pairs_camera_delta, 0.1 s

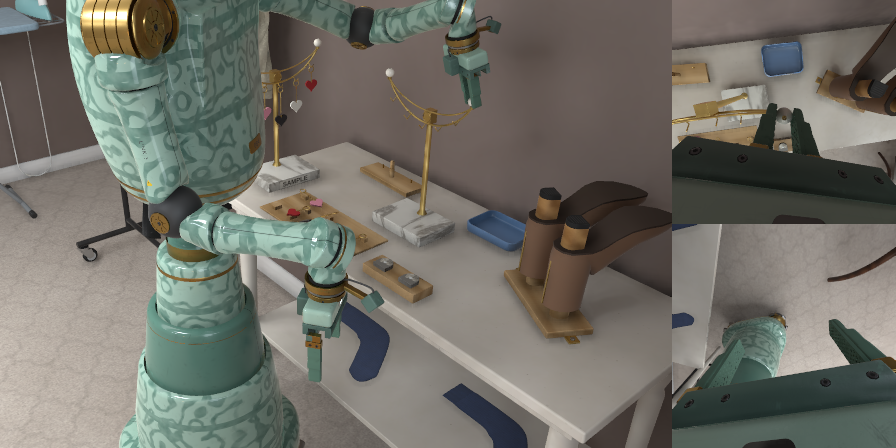R -19 215 1217, -2 87 49, -26 47 -85, 110. L 294 -268 1549, 25 79 55, 33 47 -82, 19. Base. Camera 881, 2 -87 -49

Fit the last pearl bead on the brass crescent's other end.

R: position x=+0 y=+0 z=+0 | L: position x=+0 y=+0 z=+0 grip=+21 | base forward=+0 left=+0 turn_left=+0.0
